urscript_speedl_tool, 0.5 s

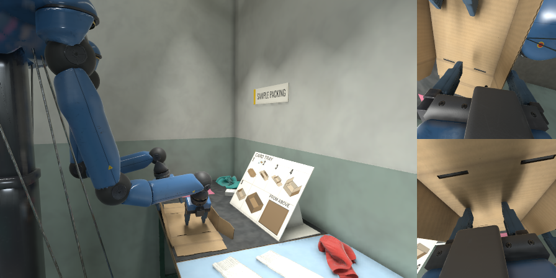R -59 438 1006, -15 86 48, -96 0 -29, 60. L -177 394 1081, 20 98 6, -93 21 -29, 94. Base. Camera 462, 0 10 100, 100 1 0

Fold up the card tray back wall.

speedl(in_tool([0.015, -0.014, 0.019, 0.02, 0.00, 0.03]), a=5) # right
rq_move(92) # right
speedl(in_tool([0.004, 0.001, -0.003, 0.18, 0.01, 0.03]), a=5) # left
rq_move(0) # left
set_base([0.000, 0.000, 0.000])
